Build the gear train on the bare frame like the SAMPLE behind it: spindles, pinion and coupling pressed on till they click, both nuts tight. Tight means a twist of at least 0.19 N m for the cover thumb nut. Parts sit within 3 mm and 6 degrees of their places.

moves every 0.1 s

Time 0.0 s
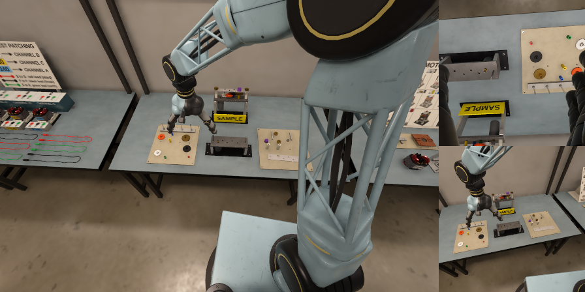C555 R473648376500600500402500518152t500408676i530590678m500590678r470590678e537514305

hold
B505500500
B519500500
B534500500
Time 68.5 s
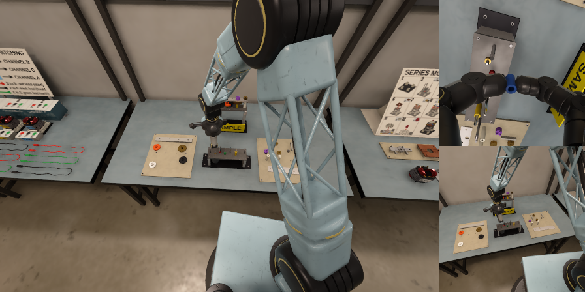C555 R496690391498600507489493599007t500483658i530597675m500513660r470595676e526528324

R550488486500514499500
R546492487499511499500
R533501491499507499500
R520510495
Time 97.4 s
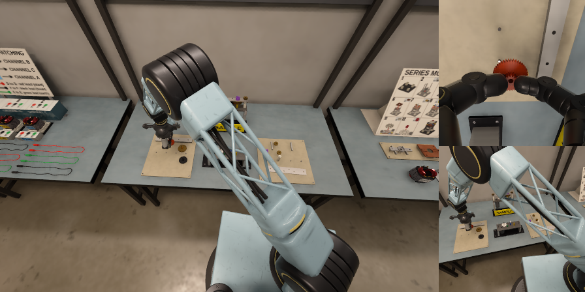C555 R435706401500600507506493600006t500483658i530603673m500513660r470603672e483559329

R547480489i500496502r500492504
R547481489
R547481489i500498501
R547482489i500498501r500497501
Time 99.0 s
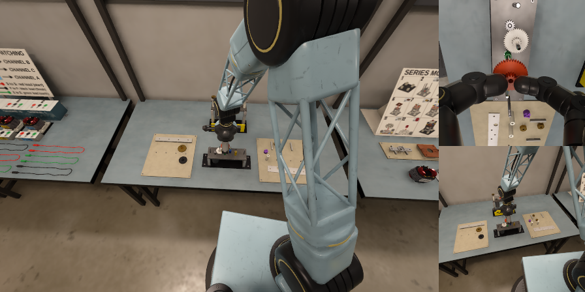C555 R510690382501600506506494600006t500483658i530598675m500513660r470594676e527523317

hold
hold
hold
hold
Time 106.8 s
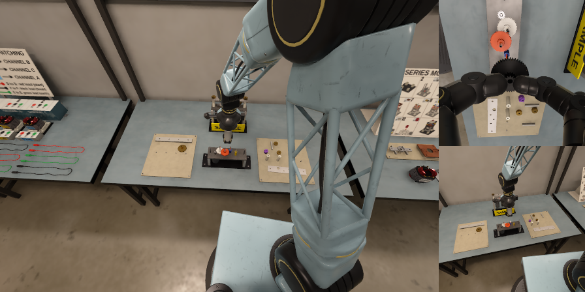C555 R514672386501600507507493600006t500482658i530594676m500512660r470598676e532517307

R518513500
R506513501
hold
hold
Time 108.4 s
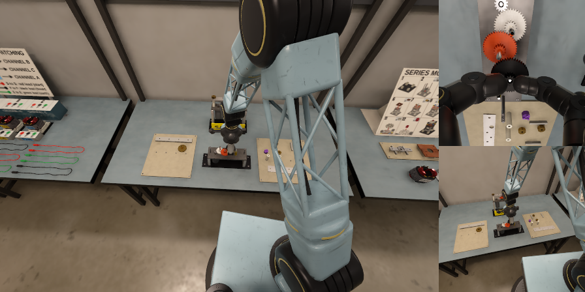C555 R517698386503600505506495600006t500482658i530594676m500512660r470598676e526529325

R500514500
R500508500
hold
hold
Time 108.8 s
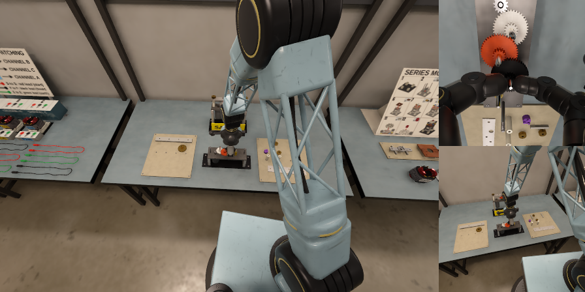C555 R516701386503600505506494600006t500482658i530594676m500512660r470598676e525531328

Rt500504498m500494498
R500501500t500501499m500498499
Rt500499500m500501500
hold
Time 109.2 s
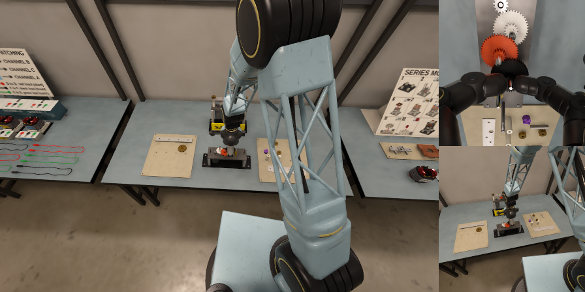C555 R516701386503600506506494600007t500482658i530594676m500512660r470598676e525531328

Rt500498500m500502500
Rt500498500i500506497m500504500r500505497
Rt500499500i500516491m500502500r500515491
R499492500t500497500i500517491m500504500r500516490
R495481501t500495500i500516490m500506500r500516489
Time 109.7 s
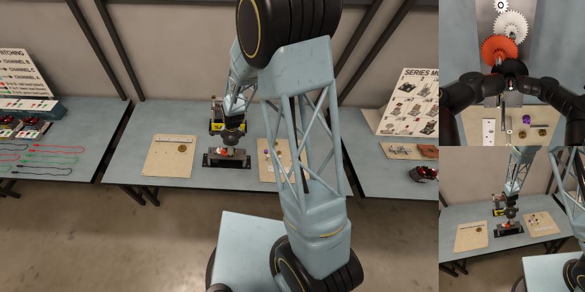C555 R516700386503600505506494600011t500480658i530606670m500515660r470609669e525530327

R482476505t500496500i500514491r500513490
R466479509i500512491r500511491
R454489513500500500500i500510492
R450497514
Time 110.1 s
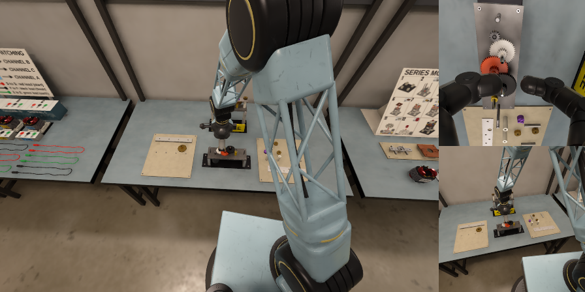C555 R503692389502600506506494600020t500477658i530621661m500520660r470623659e520528322

R451503514i500505496
R451506514r500501499
R451510513501500501500
R452512513i500501499
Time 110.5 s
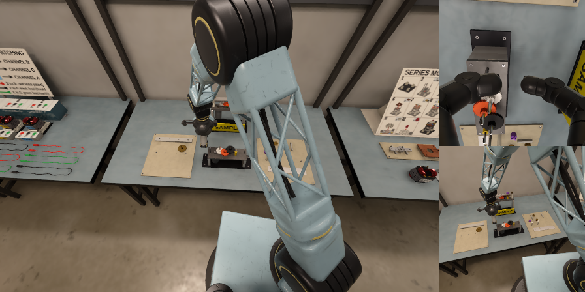C555 R482694395503600506506494600021t500476658i530625657m500521660r470624657e508536324

R453515513
R453517513
R454521512
R456523512501500502500
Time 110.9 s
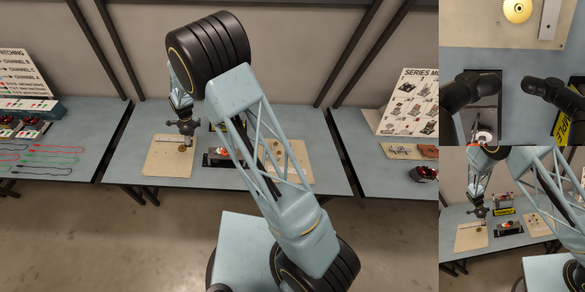C555 R461702401503600506506494600021t500476658i530625657m500521660r470624657e496547329

R460528511
R465532510
R476532506
R488528503
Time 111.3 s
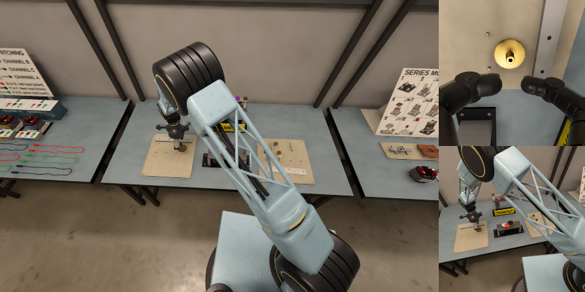C555 R446715405502600506506494600021t500476658i530625657m500521660r470624657e486562333

R498517501
R501506500
hold
hold
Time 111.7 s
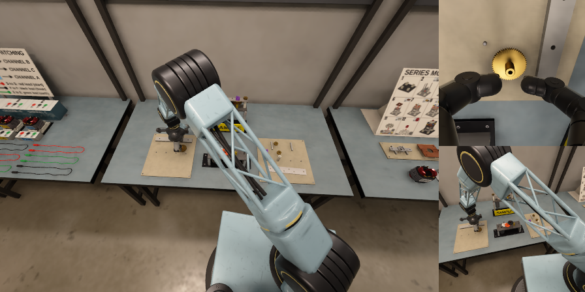C555 R445720405501600506506494600021t500476658i530625657m500521660r470624657e485565335

hold
hold
R501509501
R501519501500499500500
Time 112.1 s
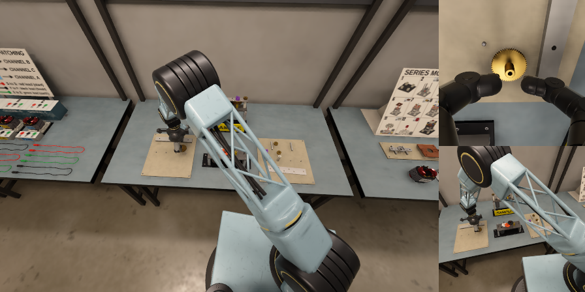C555 R445722406501600506506493600021t500476658i530625657m500521660r470624657e484566336

R500521501
R500516500t500502500m500498500
R501509499t500505500m500495500
R501505499t500505500m500495500
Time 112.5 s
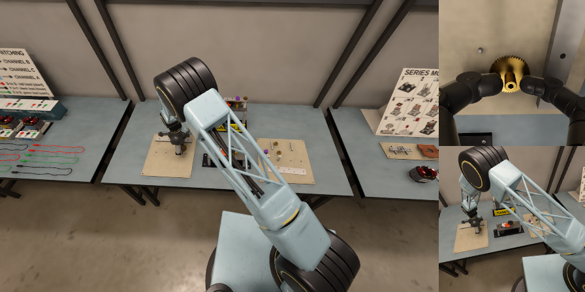C555 R445728406501600506505494600016t500479658i530625657m500518660r470624657e483571338

R500502500t500504500m500495500
Rt500504500m500495500
Rt500498500m500498500
Rt500501498i500498502m500496497r500499501
R500498500t500503497i500494505m500492495r500494505
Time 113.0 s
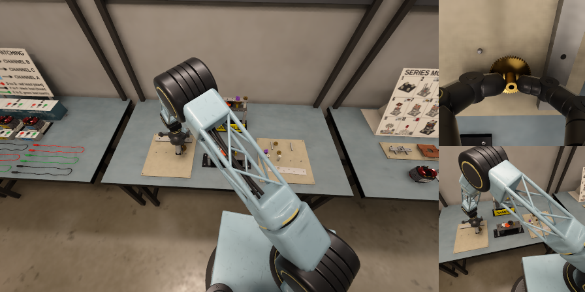C555 R445729406501600507505493600012t500480658i530625657m500515661r470624657e483571338

R501488499t500506496i500493506m500489493r500493506
R503475499t500506497i500492506m500490495r500492506
R512463496t500507497i500492506m500490495r500492506
R522457493i500492506r500492506
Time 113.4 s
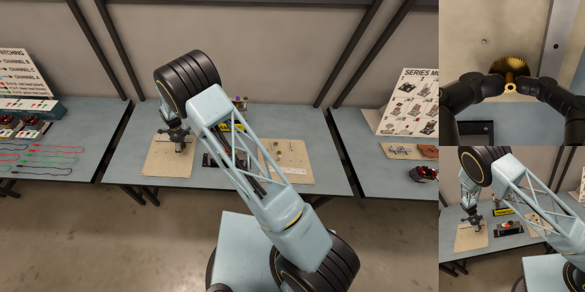C555 R448720405501600507505493600009t500481657i530616664m500513659r470616664e486563335

R531457491i500492505r500492505
R538461489i500492505r500492505
R542466488i500492505r500492505
R544469487i500492505r500492505
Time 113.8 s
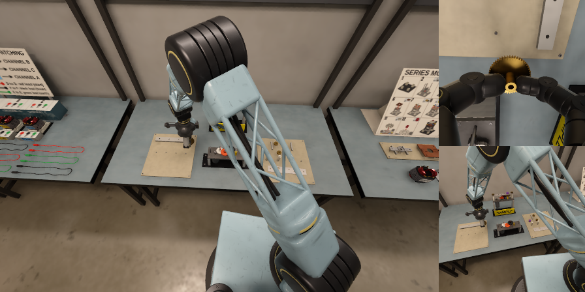C555 R463703400500600507505493600008t500482657i530606670m500513659r470606670e498546329

R546471486i500492505r500492505
R547473486i500494503r500491504
R548476486
R548479486
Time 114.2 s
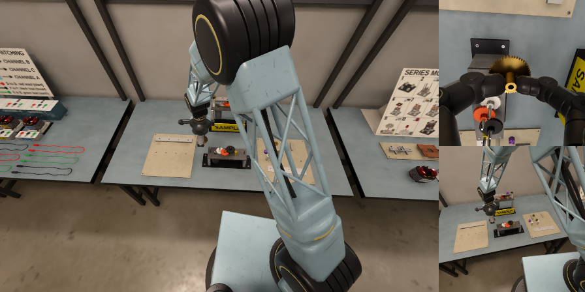C555 R483691394500600507505493600008t500482657i530598675m500513659r470596675e512532322

R550481485i500497501r500498501
R551483485499501499500
R551486485
R551490485
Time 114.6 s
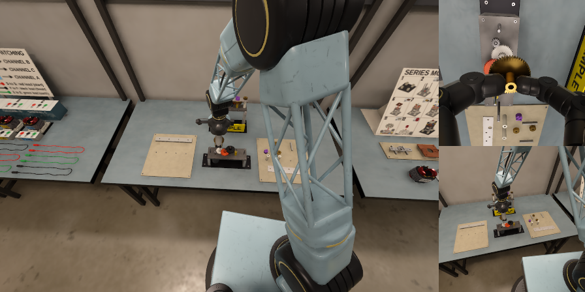C555 R505684388500600507506493600008t500482657i530596676m500513659r470594676e525523316

R551498485
R547507485
R530517490
R513522496
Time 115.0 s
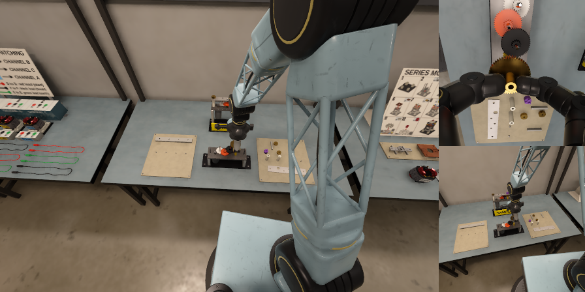C555 R523687382500600507506493600008t500482657i530596676m500513659r470594676e534521316

R503515499
hold
hold
R500499500
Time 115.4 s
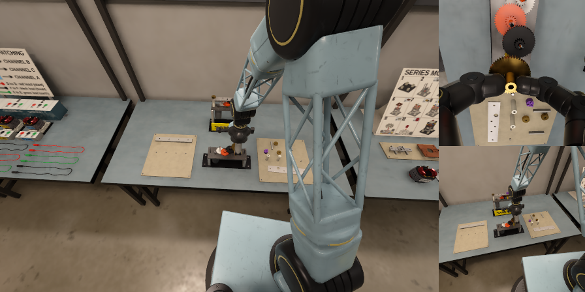C555 R524690382501600507506493600008t500482657i530596676m500513659r470594676e534522319

R500501501
R500506501499500499500
R500510500
R499511501
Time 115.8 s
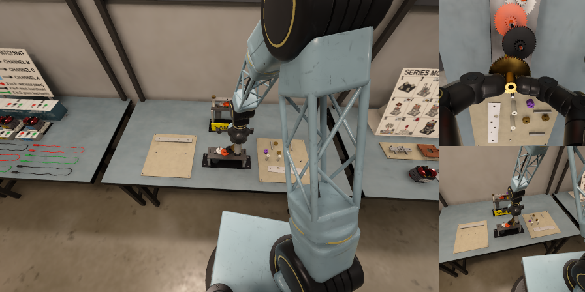C555 R524693382502600506506494600008t500482657i530596676m500513659r470594676e533524321

R500509500
R501508499
R500509499
R500510500
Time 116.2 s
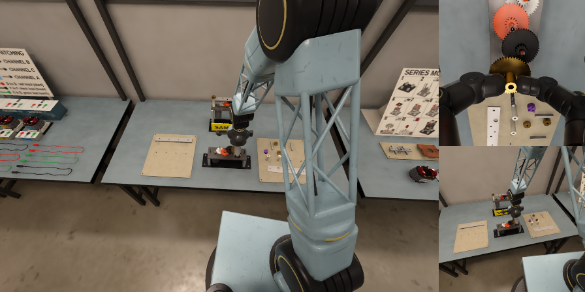C555 R524697382502600506506494600008t500482657i530596676m500513659r470594676e532526324

R501509500
R501505500
hold
R500499499
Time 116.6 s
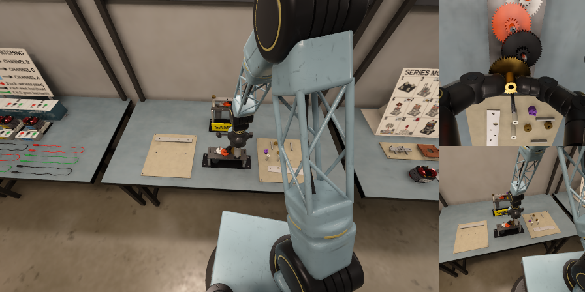C555 R524700382502600506506494600008t500482657i530596676m500513659r470594676e531528326

hold
hold
hold
R500500500t500503499m500495498
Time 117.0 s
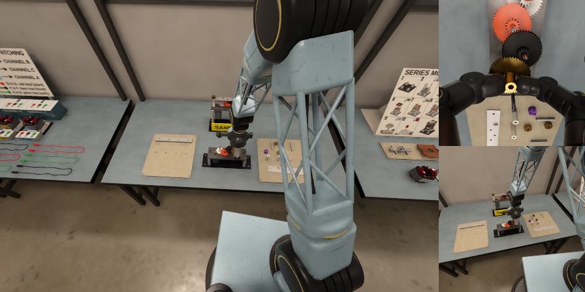C555 R524700382502600506506494600008t500482657i530596676m500513659r470594676e531528326

R500501500t500499500m500499500
Rm500501500
hold
Rt500499499m500501499
Rm500501499
Rt500495500m500504499
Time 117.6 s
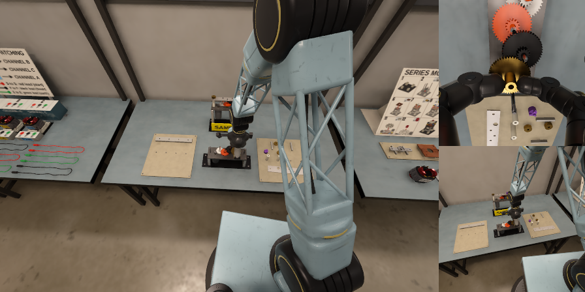C555 R524700382502600506506494600013t500479657i530596676m500516660r470594676e531528326

R500494500t500495500m500504500
R501485500t500496500i500504498m500504500r500504498
R510482500t500498501i500515492m500503501r500516492
R527488501i500520489m500503501r500520489
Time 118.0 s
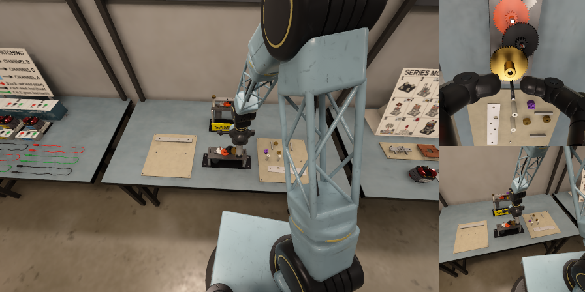C555 R527694382502600506506494600022t500475657i530604672m500520660r470603672e533525323

R541497503t500500501i500519488r500519488
R548504503i500514490m500502500r500515489
R550509502t500501500i500506495r500511491
R550512502i500505496r500508494
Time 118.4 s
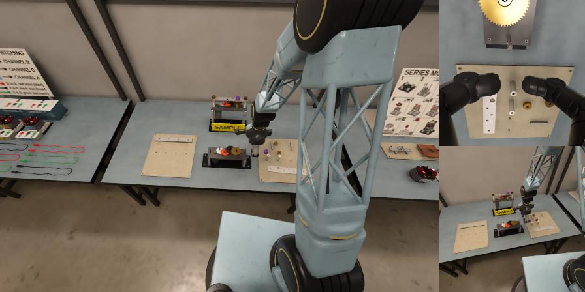C555 R548697383502600506506494600023t500475658i530620662m500522660r470621660e546525325

R549513502i500505495
R549514502501500500500i500504496r500502498
R549516502i500503497
R548517502i500505496
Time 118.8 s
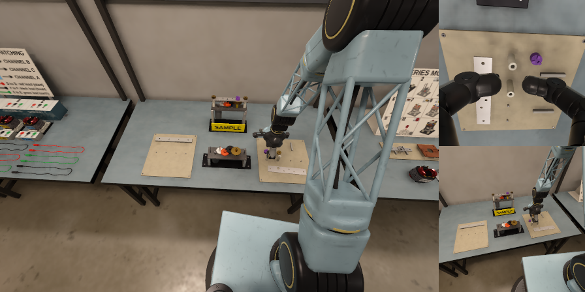C555 R569703384501600506506494600023t500476658i530620661m500522660r470624658e560529331

R546519502500500501500r500501499
R544521503
R536522502i500501499
R521522501
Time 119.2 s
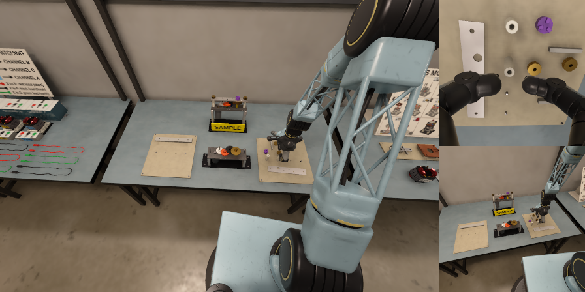C555 R586713385500600506506494600023t500476658i530625657m500522660r470625657e576536337

R509516500
R503507499
hold
hold
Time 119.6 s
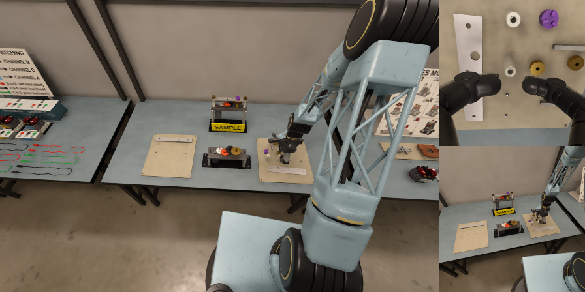C555 R588716385500600506506494600023t500476658i530625657m500522660r470625657e579539340

R499500500
hold
R500502500
R500509500
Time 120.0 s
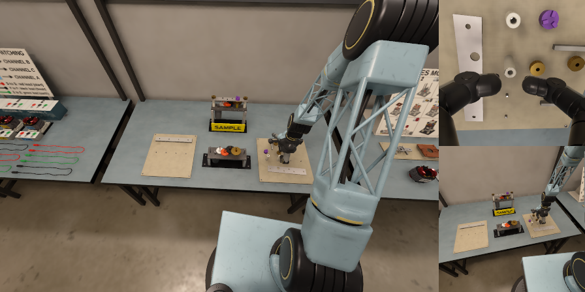C555 R587716385500600506506494600023t500476658i530625657m500522660r470625657e579539341

R499517500501500500500
R499519500
R500516500t500502500m500498500
R500510500t500505500m500495500
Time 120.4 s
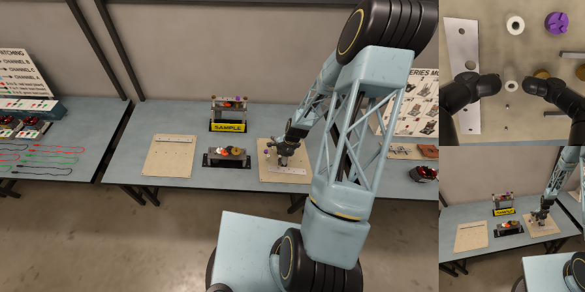C555 R587724385500600507506493600022t500476658i530625657m500521660r470625657e580544345

R500505500
Rt500504500m500495500
Rt500503500m500495500
Rt500498500m500499500
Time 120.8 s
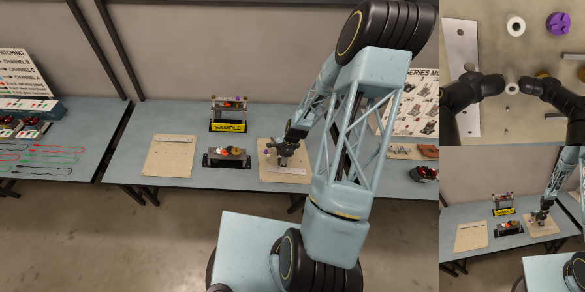C555 R587725385500600507506493600013t500480658i530625657m500517661r470625657e580545346

Rt500500499i500499501m500498498r500498502
R500498500t500502498i500495504m500495497r500494505
R500489500t500504497i500493506m500493496r500493506
R497478499t500504498i500493506m500494497r500492506
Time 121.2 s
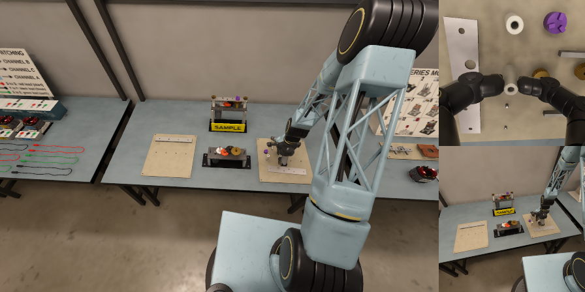C555 R587721385500600507506493600012t500480657i530620661m500515659r470619661e580544345

R486470493t500505498i500492506m500494497r500492506
R473468486i500492506m500494498r500492506
R463470483i500492506r500492505
R456473483i500492505r500492505
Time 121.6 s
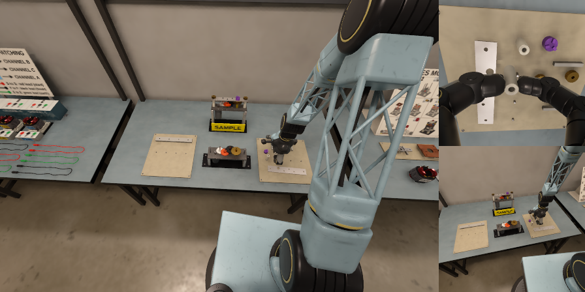C555 R574708379500600508506492600011t500481657i530611668m500515660r470610668e570532335

R453475485i500492505m500493497r500492505
R452476487i500495503r500492505
R450477489i500494503r500492505
R449479492r500491504
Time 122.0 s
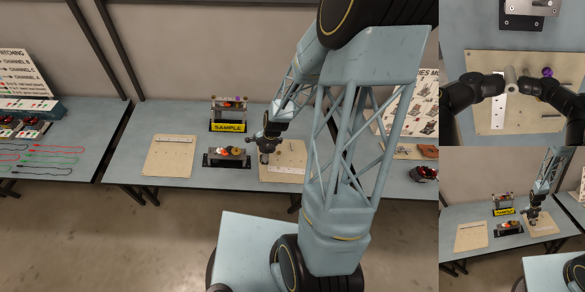C555 R553698374501600508506492600011t500481657i530603673m500515660r470601674e554523324

R449480495
R449480498i500495502r500496502e464490477
R448481500e467492479
R446482502i500495502r500499501e471494481
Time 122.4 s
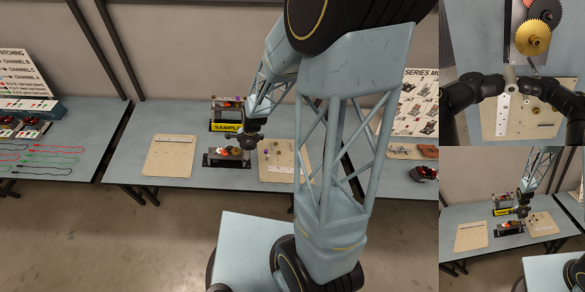C555 R530689373501600507506493600011t500481657i530597675m500515660r470596676e538519315

R447483506e474497485
R448484509e476499488
R448486513e476502492
R448488515501500501500e477505497
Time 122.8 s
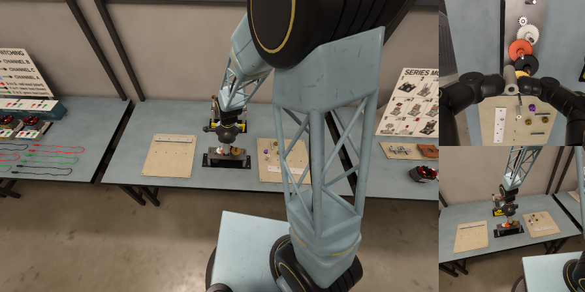C555 R507682378501600507506493600011t500481657i530595676m500515660r470595676e527519309

R449492519
R453498521
R467509516
R483516509
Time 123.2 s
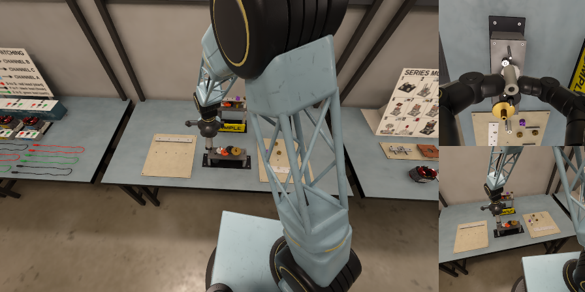C555 R491684385501600507506493600011t500481657i530595676m500515660r470595676e517523312

R495511503
R500504500
hold
R500500500
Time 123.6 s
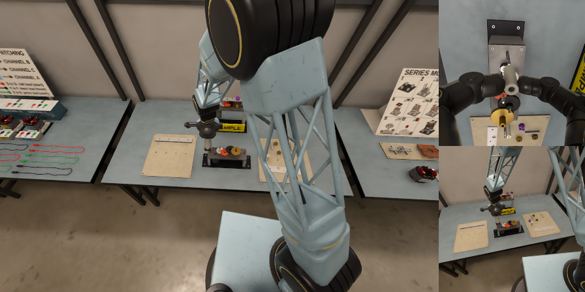C555 R489686385500600508506492600011t500481657i530595676m500515660r470595676e515525314

R500500501
R501505501499500500500
R501511500
R501513500
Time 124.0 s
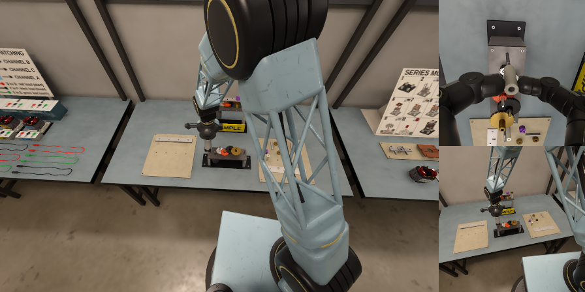C555 R489689385500600507506493600011t500481657i530595676m500515660r470595676e515527316

R500511500
R500512500
R501517500
R501523500
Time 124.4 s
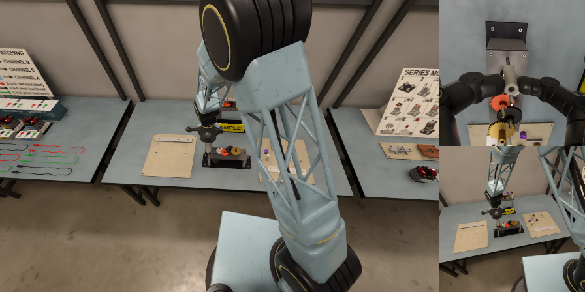C555 R490696386500600507506493600011t500481657i530595676m500515660r470595676e513530320

R500525500
R500521499
R500515500
R500508500
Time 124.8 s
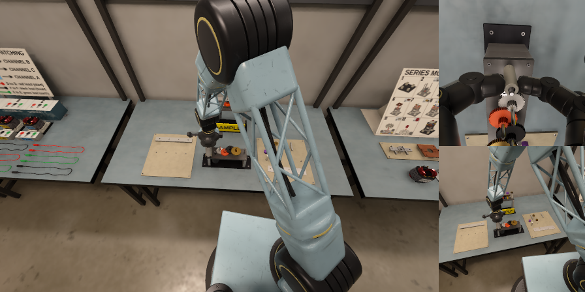C555 R489704385500600507506493600011t500481657i530595676m500515660r470595676e510535325

hold
hold
R501500500t500503499m500495498
R501501500t500501499m500498499
Rt500499500m500501500
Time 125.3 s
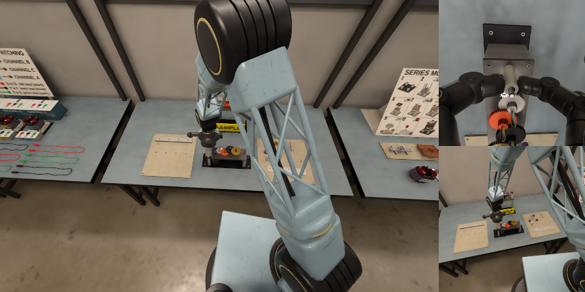C555 R490704386500600507506493600012t500480657i530595676m500516660r470595676e510536326

hold
Rt500499500m500501500
Rt500499500m500501500
R500500500t500497500m500503500
R500492500t500495500m500504500
R500482500
